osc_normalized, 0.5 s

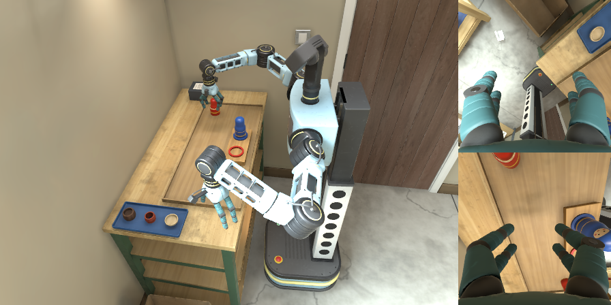R 513 -330 192, 0 -1 -100, -97 25 -1, 61, tips 19 -39 131, 19 39 131, -19 39 131, -19 -39 131. L 363 431 310, 0 0 -100, 67 -74 0, 112, tips 19 66 131, 19 -66 131, -19 -66 131, -19 66 131. Base. Camera 198 1040 1139, 13 -72 -68, -99 -11 -7

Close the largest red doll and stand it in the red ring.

[-0.113, 0.748, -0.111, 0.000, 0.000, 0.000, -0.10, 0.000, 0.000, 0.000, 0.000, 0.000, 0.000, 0.000, 0.000, 0.000, 0.000, 0.000, 0.000, 0.000, 0.002, -0.001, 0.000, 0.000, 0.000, -1.00, 0.000, 0.000, 0.000, 0.000, 0.000, 0.000, 0.000, 0.000, 0.000, 0.000, 0.000, 0.000, 0.000, 0.000, 0.000]
